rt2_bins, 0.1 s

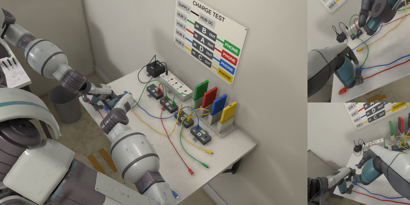R 463 124 954, -4 84 -55, 100 1 -6, 14, tips 21 34 153, 23 82 154, 9 54 93. L 456 227 826, 0 0 -100, -100 -1 0, 11, tips 24 -36 133, 26 -80 135, 9 -54 93. Base. Camera 73 -696 1882, 41 55 -73, 80 -60 0

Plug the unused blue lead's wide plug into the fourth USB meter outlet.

0 128 128 128 128 128 128 225 128 128 128 128 128 128 128 128 128 127 131 130 128 128 128 231 128 128 128 128 128 128 128 128 128 128 128 128
